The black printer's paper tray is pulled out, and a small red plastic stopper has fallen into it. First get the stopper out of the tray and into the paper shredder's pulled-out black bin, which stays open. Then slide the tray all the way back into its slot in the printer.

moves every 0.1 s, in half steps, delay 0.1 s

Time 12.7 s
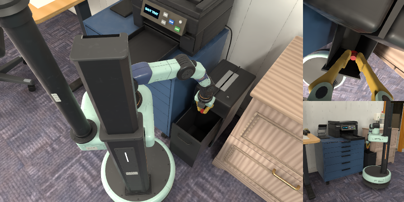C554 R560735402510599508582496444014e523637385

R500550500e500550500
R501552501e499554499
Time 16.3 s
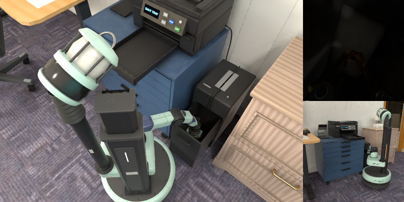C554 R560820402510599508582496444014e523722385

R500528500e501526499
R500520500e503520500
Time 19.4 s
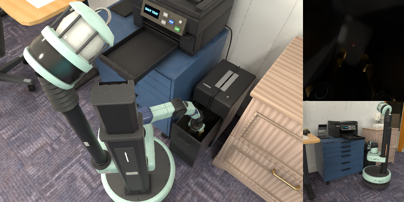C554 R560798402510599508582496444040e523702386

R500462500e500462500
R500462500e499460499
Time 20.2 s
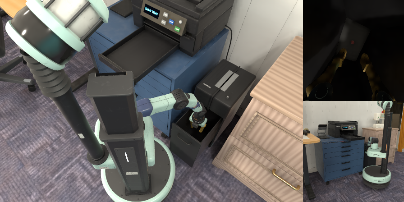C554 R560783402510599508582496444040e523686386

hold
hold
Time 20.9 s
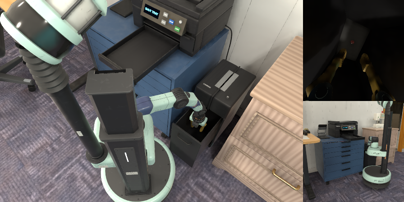C554 R560781402510599508582496444040e523684386

R500458500
R500430500
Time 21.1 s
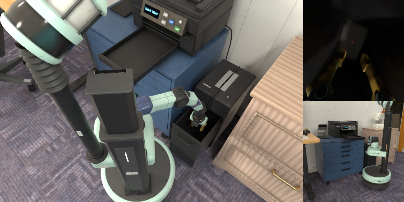C554 R560779402510599508582496444040e523683386

R500410500
R500396500
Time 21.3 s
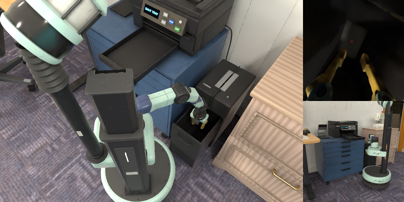C554 R560770402511599508582496444040e523676386

R500392500
R499390499
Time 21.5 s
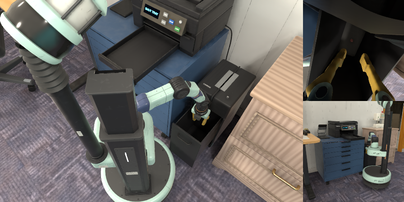C554 R560759402511599508582496444040e521666385

R499390499
R499390499
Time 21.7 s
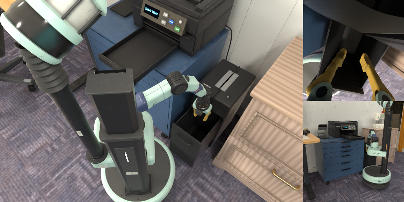C554 R560747402511599508582495444040e519657384

R499390499
R496390496
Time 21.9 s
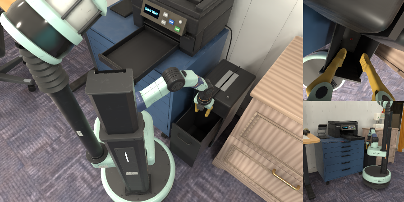C554 R560736402511599508582496444040e515650382

R495392494
R492392491
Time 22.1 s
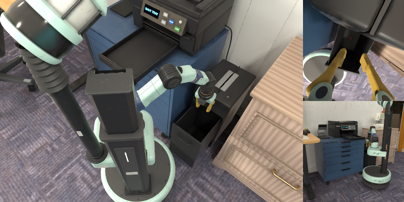C554 R559724402511599508582496444040e511644381

R490390490
R489390488
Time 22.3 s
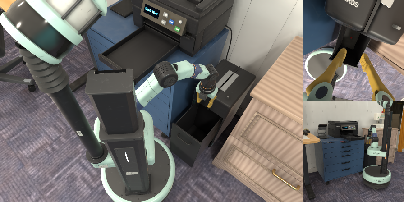C554 R558712401511599508582496443040e507640379

R489392488
R488392487
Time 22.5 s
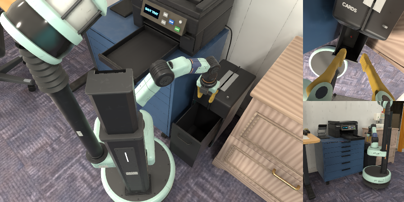C554 R557701399511599508582496443040e504637378

R488392487
R478394491
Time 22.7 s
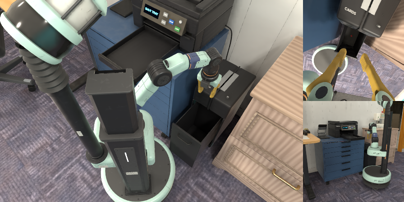C554 R556689398511599508582496444040e502635376

R465398495500502503500
R446410504500504503500
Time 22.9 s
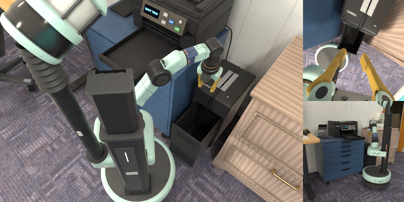C554 R553678397511599508582496443040e501634376

R426426512500506503500
R410446521498506504500
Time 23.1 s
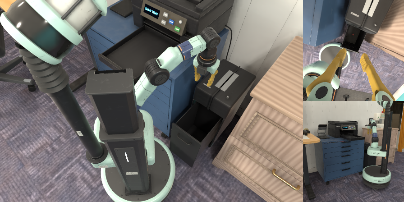C554 R547669398511599508581496442040e500633376

R399468526500508506500
R394486527500508506500
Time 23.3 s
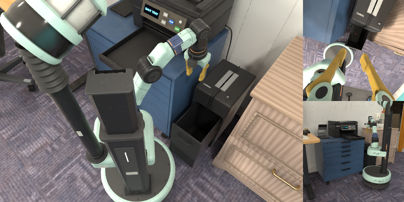C554 R537664400510599507580496440040e493630376

R393494529500508506500
R391498530500506506500
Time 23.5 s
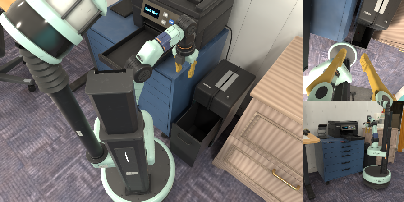C554 R526662403510599507578497437040e485627374

R389500527503506506500
R390500523
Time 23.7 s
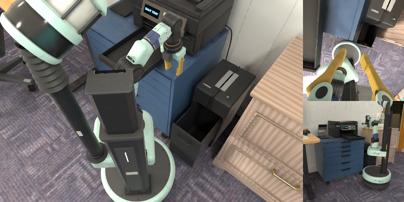C554 R515662407509599506576497435040e478625371

R390500520501504504500
R390500517503504503500
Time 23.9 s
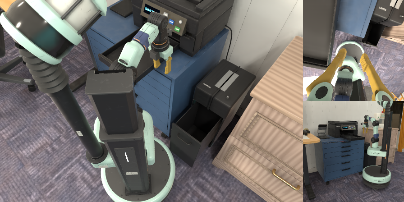C554 R503662409509599507575498434040e473624367

R388500515
R388500512503500503500
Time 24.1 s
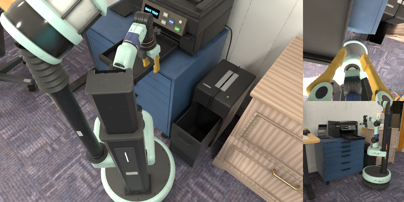C554 R492662411510599508574498433040e471624363

R388500509503500503500
R388500509504500502500
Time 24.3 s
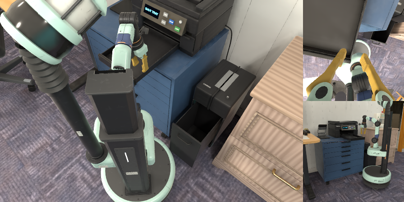C554 R480662412510599509574498433040e471625361

R387500507504500502500
R387502507504500502500
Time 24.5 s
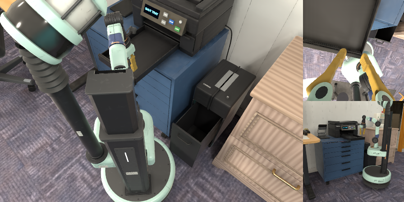C554 R469662413512599510574498433040e472625361

R389508507504500502500
R416532513
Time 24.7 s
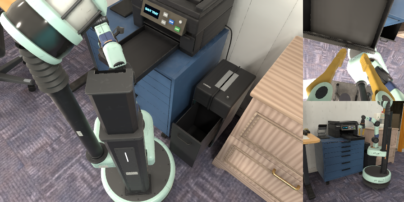C554 R457663414513598512574499433040e472624364

R454564518
R485570516500500503500
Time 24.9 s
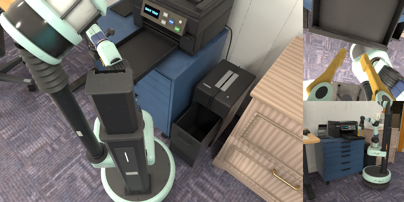C554 R449667415513598512574499433040e470624368

R501554513
R504530507
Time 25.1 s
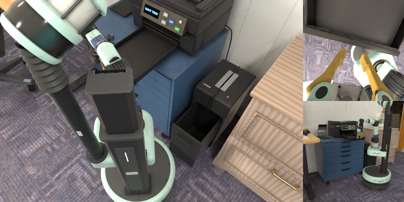C554 R449674417513598512574499432040e470625368

R503512503
hold
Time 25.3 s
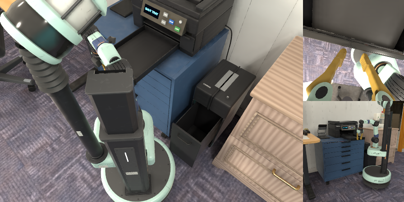C554 R449677418512598512574499433040e470624368

hold
R508500512
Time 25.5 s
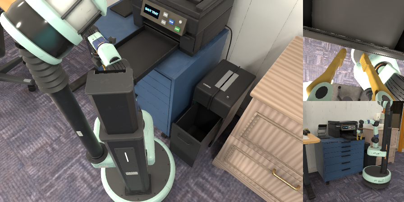C554 R449677418512599512574500433040e470624368

R518500522
R526500528501500499500
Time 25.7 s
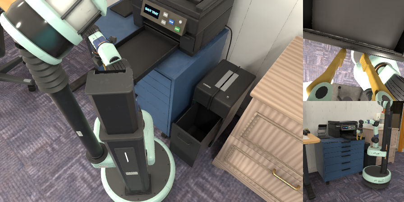C554 R450677419512599512574500433040e470624368

R531500534506500497500
R542500545507500493500
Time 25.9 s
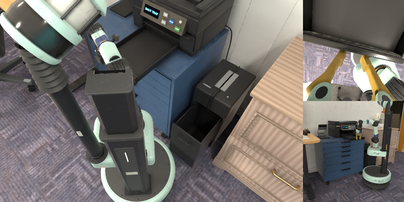C554 R453677422512598513574500433040e470625369

R552498558510500490500
R557498564513500488500
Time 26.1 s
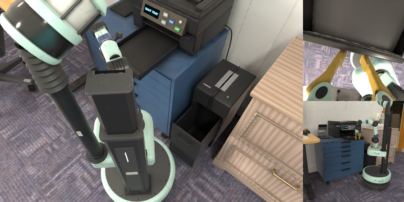C554 R458677427515598515574500433039e469625371

R560498567515500486500
R560498567515500486500
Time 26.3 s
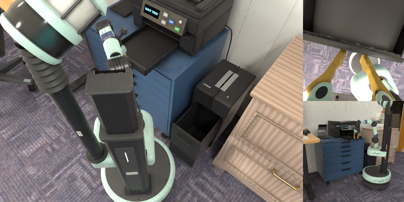C554 R464677434518596520574500433040e469625373

R560498567516500488500
R561498566516500488500
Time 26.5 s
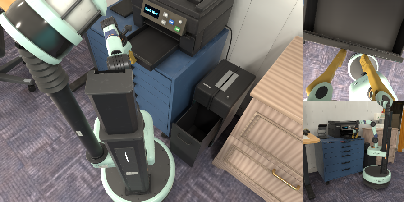C554 R470677441523594524574499433040e469626377

R561496566513500488500
R560496567513500488500
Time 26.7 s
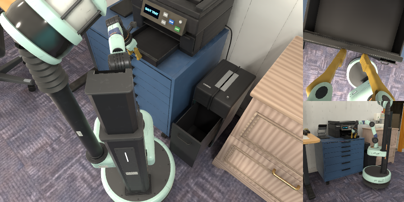C554 R477677448526592529574500433040e469626380

R560496567515500486500
R560498567516500488500
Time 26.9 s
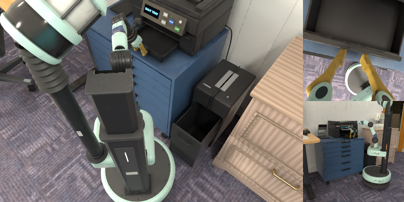C554 R483677455530590533574500433040e470628384

R559498566516500488500
R552498558512500489500
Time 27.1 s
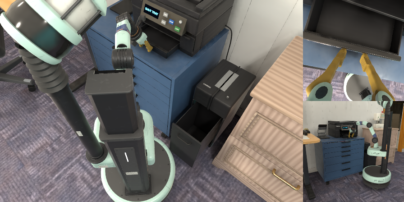C554 R489677462534587537574500433039e471629388

R544496547510500490500
R530496532
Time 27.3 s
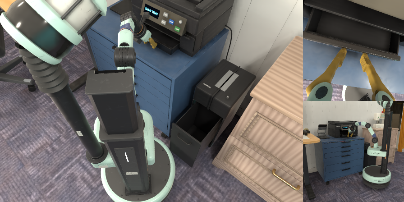C554 R495677468537584540574499433040e472631393

R519498520504500496500
R515498516
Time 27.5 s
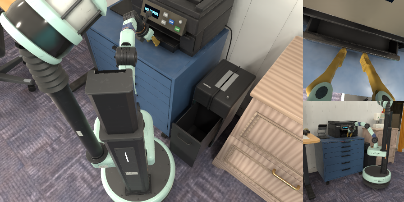C554 R497677471538583542574500433039e473633395

R512500513
R508500509
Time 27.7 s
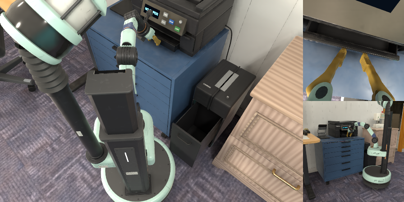C554 R498677472538582542574500433040e473634397

hold
R507500510
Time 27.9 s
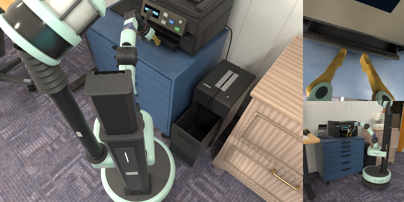C554 R498677472538582542574500433040e473634397

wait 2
R493488493503500500540
R475476474503500500540
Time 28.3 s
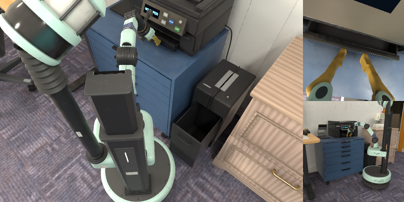C554 R498677472538582542574499433040e473634397

R455466449500500500540
R446460439499500499540
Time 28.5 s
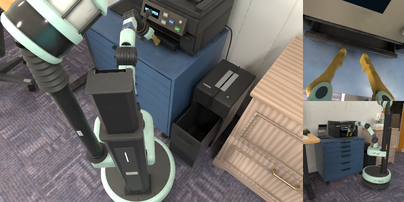C554 R497674470538582543574501433040e472632394

R452466446499500499540
R463476461499500501533
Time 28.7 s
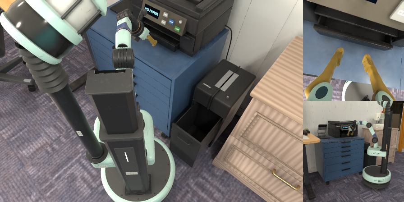C554 R491670463539581543574500433066e471629388

R480490478
hold
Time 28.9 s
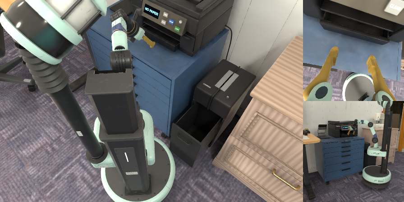C554 R487667459539581543574500433083e470628384

hold
hold
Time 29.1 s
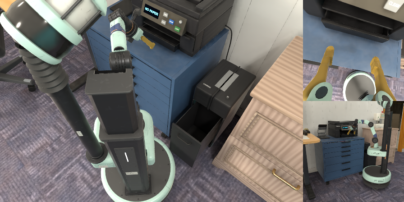C554 R486666458539582543574500433099e469627383

hold
hold
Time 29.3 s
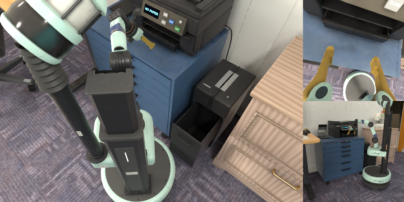C554 R486667458539582543574500433099e469627383

hold
hold
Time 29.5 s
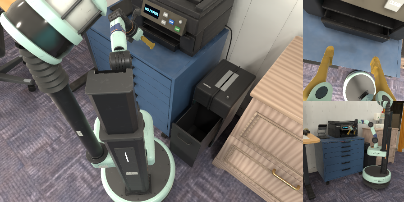C554 R486667458539582543574500433099e469627383

hold
hold
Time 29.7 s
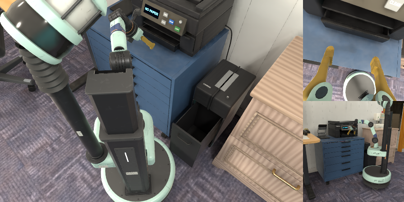C554 R486667458539582542574500433099e469627383

hold
hold
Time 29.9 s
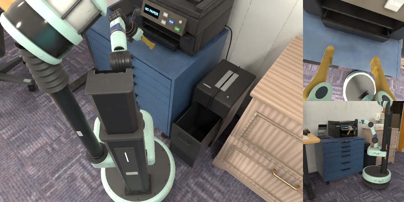C554 R486667458539582542574500433099e469627383

done
